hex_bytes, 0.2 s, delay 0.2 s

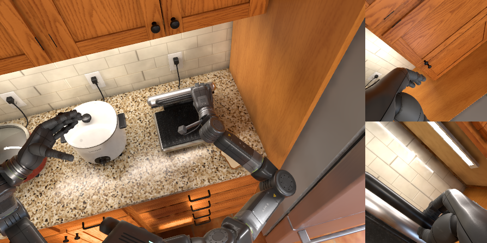R -28 919 693, -12 66 74, -16 -75 64, 3, tips 15 32 124, 21 51 124, 4 49 124, -12 52 122, -27 58 109. L -326 590 334, 100 -8 5, 6 11 -99, 96, tips 15 12 123, 21 -106 124, 4 -106 125, -13 -107 122, -28 -104 102. Camera 1232, -7 85 52, 100 9 0

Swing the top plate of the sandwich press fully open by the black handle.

80C9F19287CC7FE7F9FFF800800800800800800800800800800800800800800800800800800800800800000800800800800800800800800800800800800800800800
